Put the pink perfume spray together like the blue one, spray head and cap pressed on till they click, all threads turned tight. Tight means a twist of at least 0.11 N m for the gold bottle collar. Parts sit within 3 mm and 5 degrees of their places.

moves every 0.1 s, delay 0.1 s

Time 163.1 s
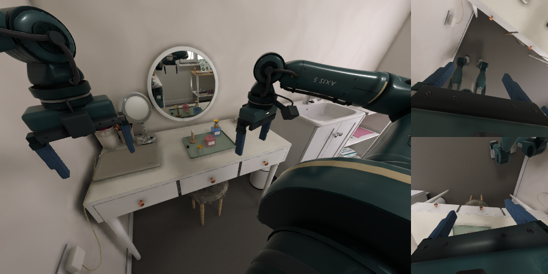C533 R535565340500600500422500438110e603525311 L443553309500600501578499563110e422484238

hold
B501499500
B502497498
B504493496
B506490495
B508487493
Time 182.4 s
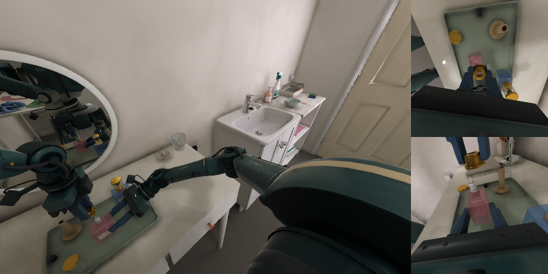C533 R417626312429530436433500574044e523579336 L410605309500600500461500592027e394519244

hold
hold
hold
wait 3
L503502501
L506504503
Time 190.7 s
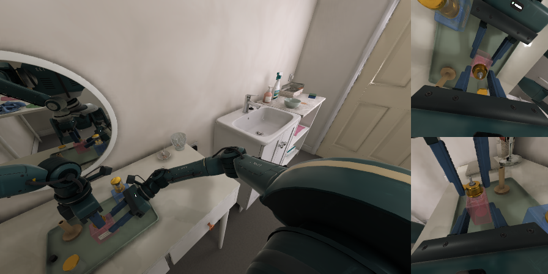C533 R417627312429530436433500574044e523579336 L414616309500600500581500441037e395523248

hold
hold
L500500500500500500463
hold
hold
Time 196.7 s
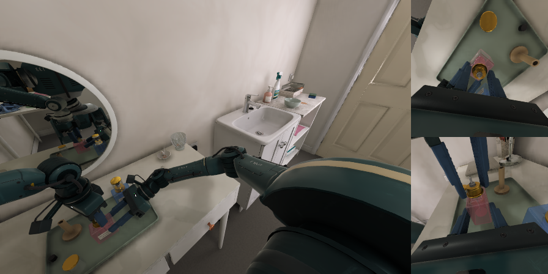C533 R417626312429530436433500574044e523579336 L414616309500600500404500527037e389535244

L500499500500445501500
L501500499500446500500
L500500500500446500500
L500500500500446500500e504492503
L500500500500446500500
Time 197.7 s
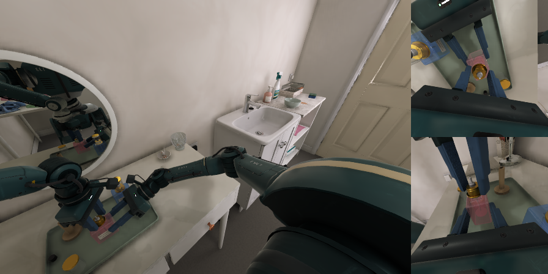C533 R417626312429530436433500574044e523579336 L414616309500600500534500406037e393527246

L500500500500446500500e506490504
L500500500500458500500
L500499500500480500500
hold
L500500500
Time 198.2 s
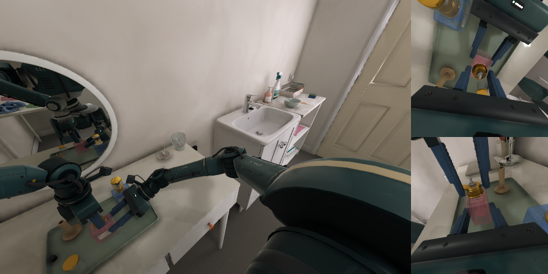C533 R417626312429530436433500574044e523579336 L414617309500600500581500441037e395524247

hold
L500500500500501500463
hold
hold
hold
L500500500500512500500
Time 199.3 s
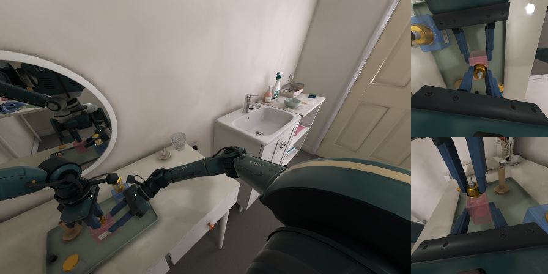C533 R417626312429530436433500574044e523579336 L414617309500600500528500404026e393527246

L500501500500554499500
L500501500500554500500
L500501500500554500500e499504500
L500501500500554499500
L500501500500554500500
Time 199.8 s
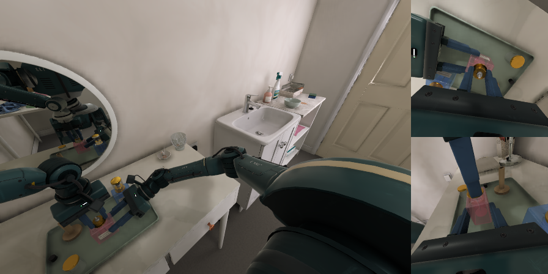C533 R417626312429530436433500574044e523579336 L414617309500600500431500427026e391531245

L500501500500554500500
L500501500500555499500
L500501500500555499500
L500501500500554499500
L500501500500554499500e499503499
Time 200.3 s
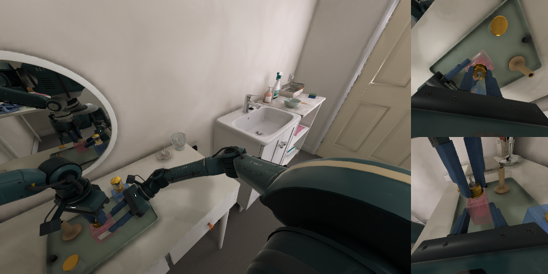C533 R417626312429530436433500574044e523579336 L414617309500600500403500523026e389535244

L500501500500554499500
L500501500500554499500
L500501500500554499500
L500501500500554500500
L500501500500554500500
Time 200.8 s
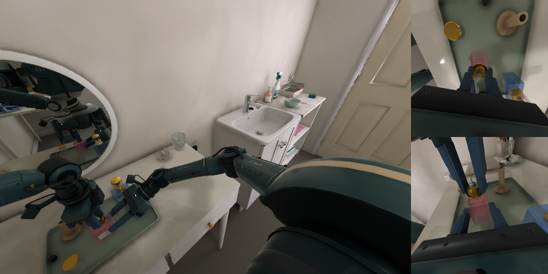C533 R417626312429530436433500574044e523579336 L414617309500600500470500595026e389537243

L499501500499554499500e500502500
L500501500500554500500
L500501500500554500500
L500501500500554500500
L500501500500554500500
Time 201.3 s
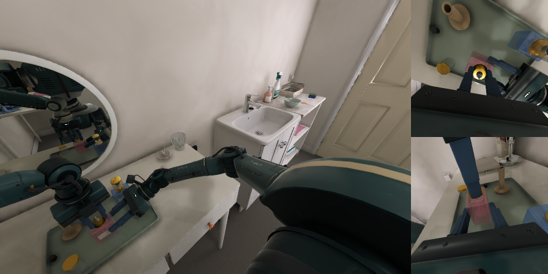C533 R417626312429530436433500574044e523579336 L414617309500600500567500574026e388539243

L500501500500554500500e500501500
L500501501500554499500
L500501501500542500500
L500501500500520500500
hold
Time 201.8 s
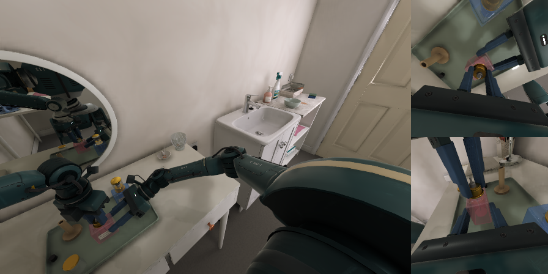C533 R417626312429530436433500574044e523579336 L414617309500600500599500487026e388540243

hold
L500501501500500500511
hold
hold
hold
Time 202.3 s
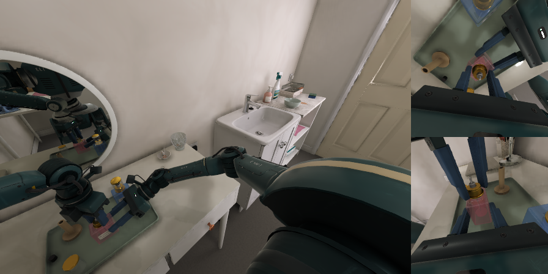C533 R417626312429530436433500574044e523579336 L414617309500600500598500482037e388540243

L500500500500497500500
L500500500500483500500
L500500500500467500500
L500499500500456500500
L500499500500449500500e501495501
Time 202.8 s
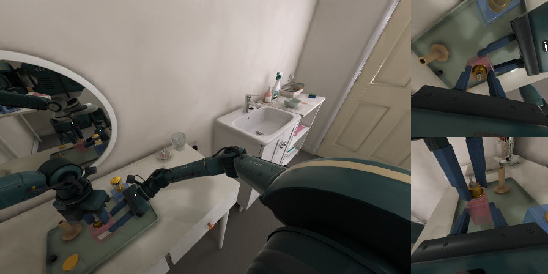C533 R417626312429530436433500574044e523579336 L414617309500600500600500508037e388540243

L500500500500446500500
L500500499500446500500
L500499500500445501500
L500499500500446501500
L500500500500446500500e501495501
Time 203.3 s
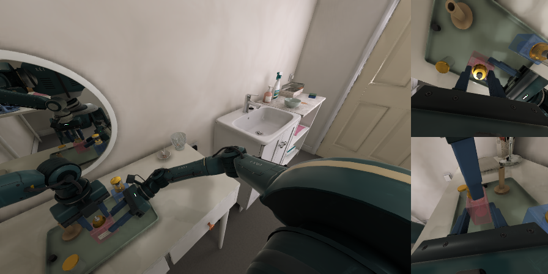C533 R417626312429530436433500574044e523579336 L414617309500600500545500589037e388538243

L500500500500446500500
L500500500500446500500
L500501500500446500500
L500500500500446500500e502494502
L500500500500446501500
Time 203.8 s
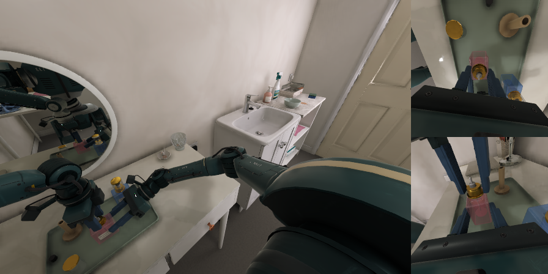C533 R417626312429530436433500574044e523579336 L414617309500600500438500579037e389536244

L500500500500446501500
L500500499500446500500
L500500500500446500500
L500500500500445500500
L500500500500445501500e503492502
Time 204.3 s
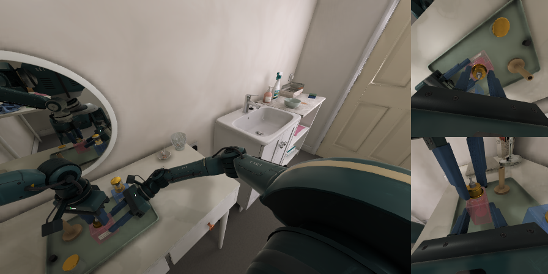C533 R417626312429530436433500574044e523579336 L414617309500600500400500497037e390534244

L500500500500446501500
L501500500500446500500
L500500500500446500500
L500500500500446500500
L500500500500446500500e505491504
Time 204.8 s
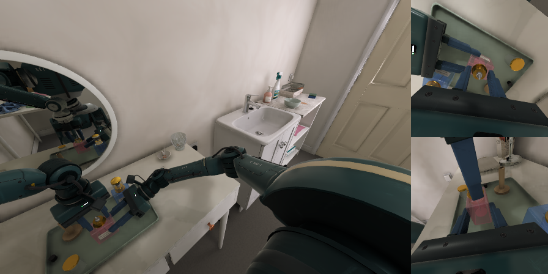C533 R417626312429530436433500574044e523579336 L414617309500600500453500412037e391531245

L500500500499446500500
L500499500499446501500
L500500500500446501500
L500500500500449500500
L500500500500461500500
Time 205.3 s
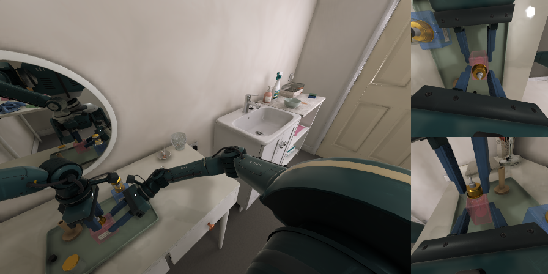C533 R417626312429530436433500574044e523579336 L414617309500600500552500414037e393527247

L500500500500475500500
L500500500500488500500
hold
hold
L500500500500501500463
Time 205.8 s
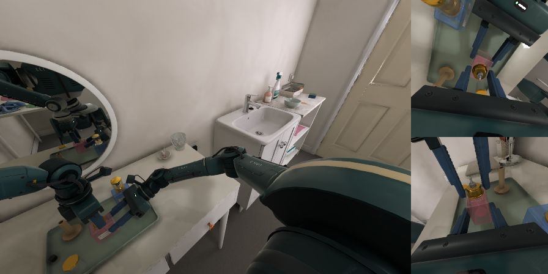C533 R417626312429530436433500574044e523579336 L414617309500600500582500443037e394525247

hold
L500500500500500500500
hold
hold
hold
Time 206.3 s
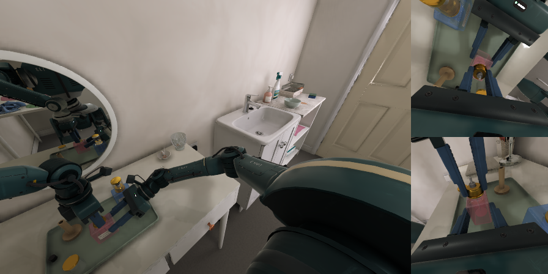C533 R417626312429530436433500574044e523579336 L414617309500600500582500443026e394525247

L500500500500504500500
L500500500500522500500
L500500500500542500500
L500500500500552500500
L500500500500554500500
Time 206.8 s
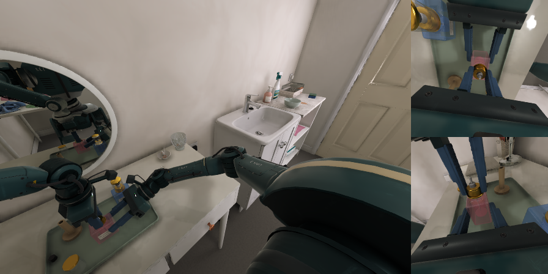C533 R417626312429530436433500574044e523579336 L414617309500600500550500414026e393527247

L500500500500555499500
L500500500500554499500e497505498
L500500500500554499500
L500500500500554500500
L500500500500554500500
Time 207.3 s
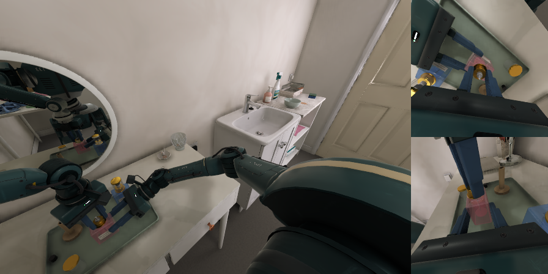C533 R417627312429530436433500574044e523579336 L414617309500600500451500413026e391531245

L500500500500554500500
L500500500500554499500
L500500500500554499500
L500500500500554499500e499503499
L500500500500554499500
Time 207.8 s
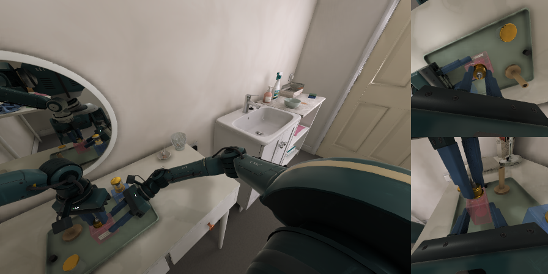C533 R417626312429530436433500574044e523579336 L414617309500600500400500498026e390535244

L500500500500555499500
L500500500500555499500
L500500500500554499500
L500501500500554499500
L500501500500554499500e499503499
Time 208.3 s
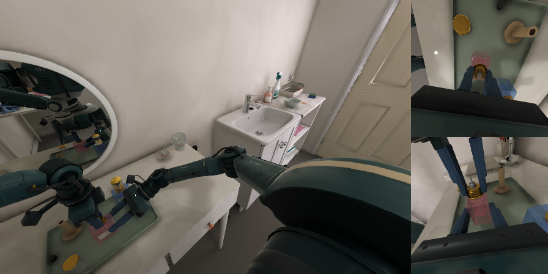C533 R417626312429530436433500574044e523579336 L414617309500600500457500591026e389538244

R500500500 L500501500500554499500
L500501500500554499500
L500501500500554500500
L500501500500555500500
L500501500500554500500e500501500
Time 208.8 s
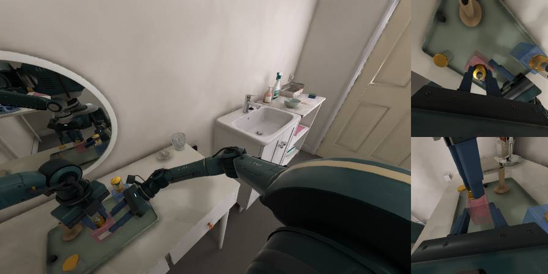C533 R417627312429530436433500574044e523579336 L414618309500600500556500583026e388540243

L500501500500553500500
L500501500499548500500
L500501500499530500500
L500501500500510500500
hold
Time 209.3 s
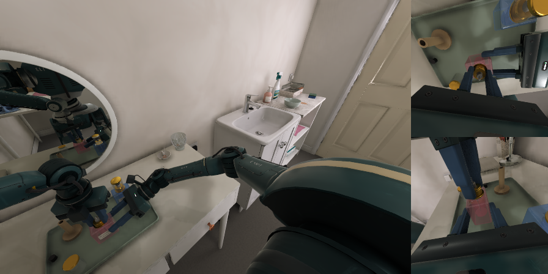C533 R417626312429530436433500574044e523579336 L414617309500600500595500530026e388540243

L500500500500500500500
hold
L500500500500502500500
L500500500500511500500
L500500500500519500500
L500500500500514500500
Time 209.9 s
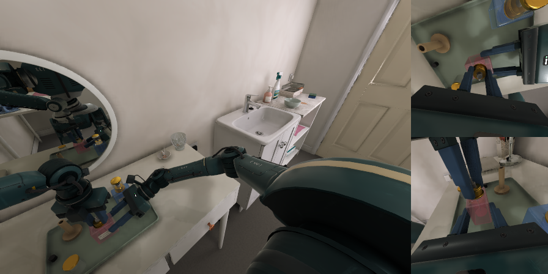C533 R417626312429530436433500574044e523579336 L414617309500600500598500518026e388540243

hold
hold
L500500500500500500511
hold
hold
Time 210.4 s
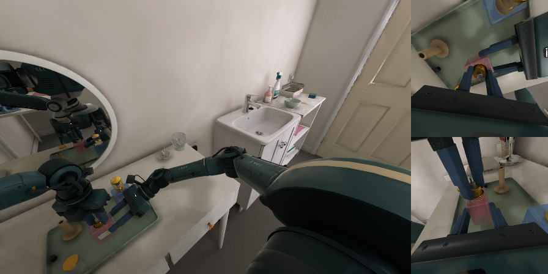C533 R417626312429530436433500574044e523579336 L414618309500600500600500510033e388540243

hold
L500500501500496500500
L500500501500479500500
L500500500500460500500e501495501
L500500499500450500500
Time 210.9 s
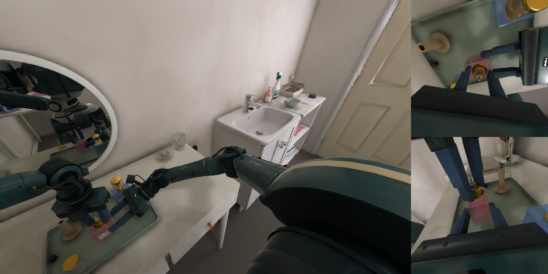C533 R417626312429530436433500574044e523579336 L414618309500600500595500532037e388541243

L500500500500447500500
L500500500500446500500
L500499500500446500500
L500499500500445500500
L500500500500445501500e502494502
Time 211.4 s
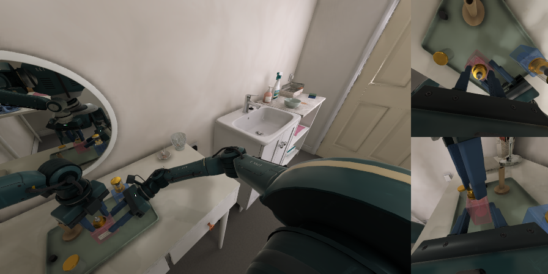C533 R417626312429530436433500574044e523579336 L414617309500600500522500598037e388539243

L500500500500446501500
L500500500500446500500
L500500500500446500500
L500500500500446500500e502494502
L500500500500446500500
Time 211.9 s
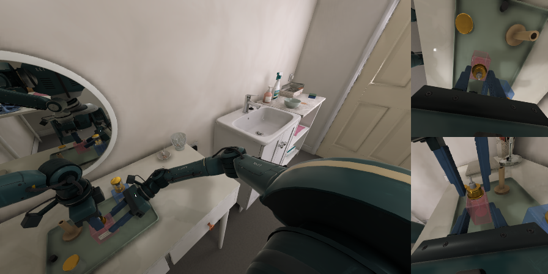C533 R417627312429530436433500574044e523579336 L414618309500600500427500568037e389537244

L500500500500447501500
L500500500500450501500
L500500500500457500500
L500500500500474500500
hold
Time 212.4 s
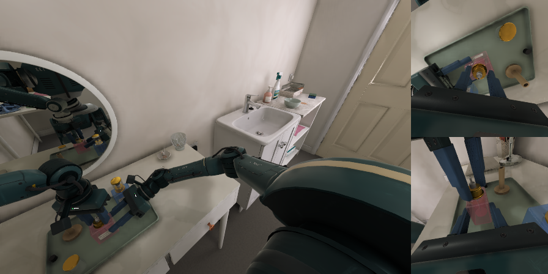C533 R417627312429530436433500574044e523579336 L414618309500600500401500486037e390535244

L500500500500499500500
L500500500500500500463
hold
hold
hold
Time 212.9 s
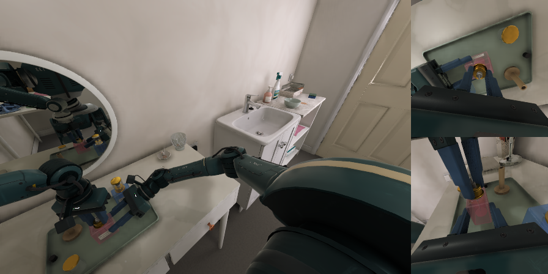C533 R417627312429530436433500574044e523579336 L414618309500600500402500482027e390534244

L500500500500504500500
L500500500500522500500
L500500500500541500500
L500500500500551499500e499503499
L500500500500554499500
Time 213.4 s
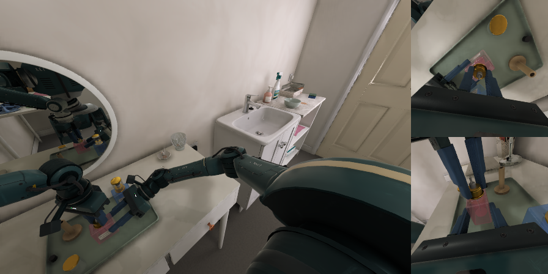C533 R417626312429530436433500574044e523579336 L414618309500600500403500525027e389535244

L500500500500554500500
L500500500500554500500
L500500500500554499500
L500500500500554499500e499502499
L500500500500551500500
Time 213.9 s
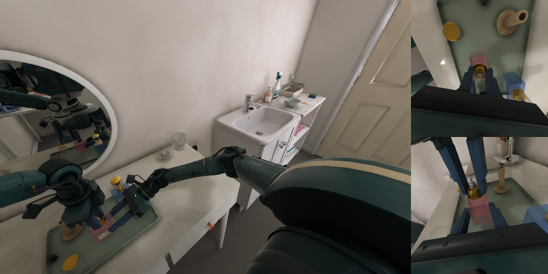C533 R417626312429530436433500574044e523579336 L414617309500600500472500596027e389538243

L500501500500545500500
L500500500500527500500
L500500500500510500500
hold
hold
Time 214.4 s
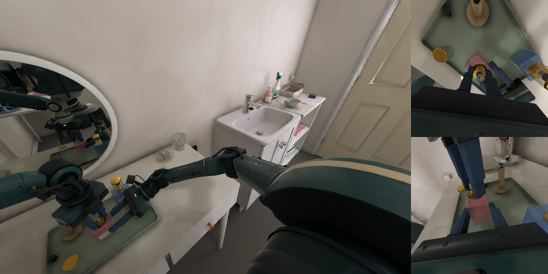C533 R417627312429530436433500575044e523579336 L414618309500600500524500597026e388539243

L500500500500501500510
hold
hold
hold
L500499500500499500500
L500494500500497500500
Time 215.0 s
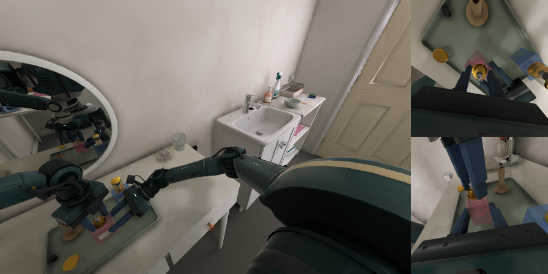C533 R417627312429530436433500574044e523579336 L414618309500600500525500597036e388539243

L499488500500494500494
L497482498500490500500
L493479495499486500500
L485485491500484500500
L477493487500483500500
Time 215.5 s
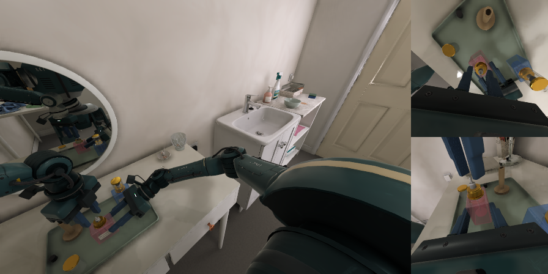C533 R416627312429530436433500574044e523579336 L412609308500600500507500600030e387535241

L471500484500483500500
L469504482500483500500e489498479
L469507482500483500500
L471509483500483500500
L474513485499483500500
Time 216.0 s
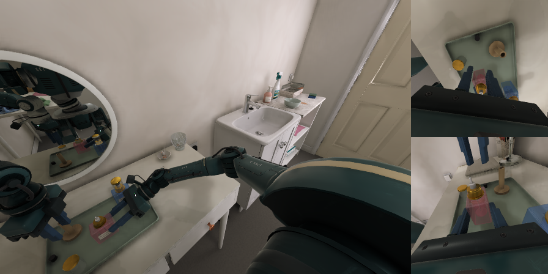C533 R417626312429530436433500574044e523579336 L394611298500600500471500596030e380534227

L479517488499483500500
L484521490500483500500
L487524492500483500500
L491527495500483500500
L494527497500485501500
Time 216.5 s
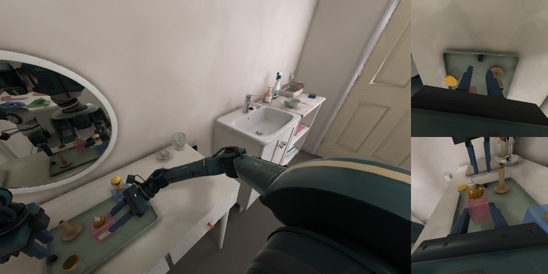C533 R417626312429530436433500574044e523579336 L386622293500600500444501583030e378538224

L497522499500489501500
L500515500500493500500
L501507500
L500502499
hold
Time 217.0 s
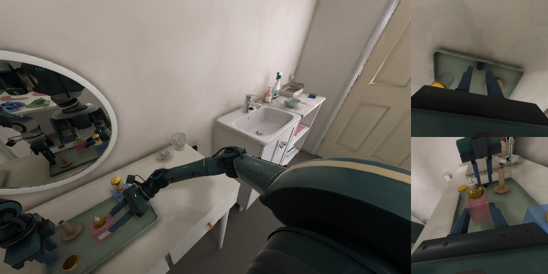C533 R417626312429530436433500574044e523579336 L385631292500600500432500573030e378543225

L500500500
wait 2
L500505500
L500510500
L499511500
L499510500
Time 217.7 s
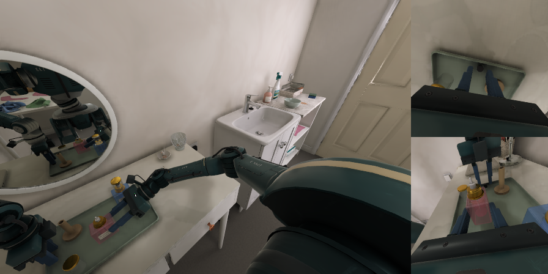C533 R417626312429530436433500574044e523579336 L384633292500600500432500573030e379545225

L500506499
hold
hold
L500499500501500500470
L500500500
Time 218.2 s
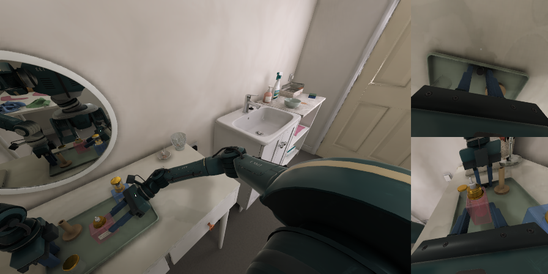C533 R417626312429530436433500574044e523579336 L384635292500600500432500574030e379546226

hold
hold
hold
hold
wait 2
L500492500e500491502
